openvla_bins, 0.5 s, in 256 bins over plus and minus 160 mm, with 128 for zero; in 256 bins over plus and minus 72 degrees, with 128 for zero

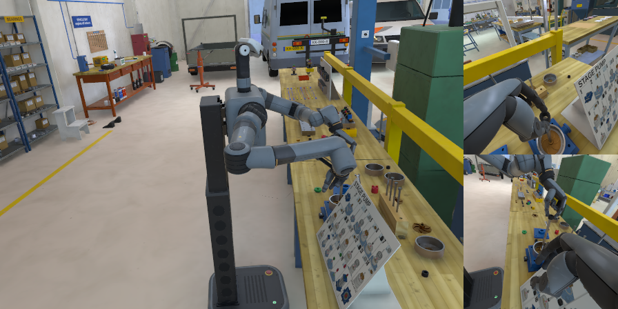R 373 126 1336, -27 76 59, 61 -34 71, 24, tips 17 27 124, 25 67 124, 6 67 125, -13 40 66. L 498 22 1519, -19 98 2, -92 -19 34, 7, tips 16 -29 123, 25 -61 125, 6 -45 64, -13 -42 57. Base. Camera 933, -7 -92 -38

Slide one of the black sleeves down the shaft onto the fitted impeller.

128 128 128 128 128 128 65 128 128 128 128 128 128 128 128 128 128 128 128 128 133 130 128 128 128 0 128 128 128 128 128 128 128 128 128 128 128 128 128 128 128
